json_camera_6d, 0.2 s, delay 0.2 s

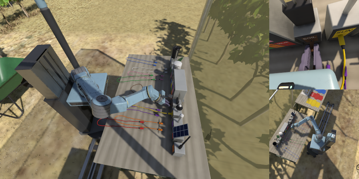R 245 109 872, 79 48 38, -16 77 -62, 10. Camera 812, -6 -63 -77
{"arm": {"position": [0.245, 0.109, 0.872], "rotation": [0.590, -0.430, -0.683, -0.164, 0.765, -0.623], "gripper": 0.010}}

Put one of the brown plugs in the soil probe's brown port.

{"arm": {"position": [0.258, 0.111, 0.871], "rotation": [0.588, -0.432, -0.684, -0.164, 0.765, -0.623], "gripper": 0.000}}
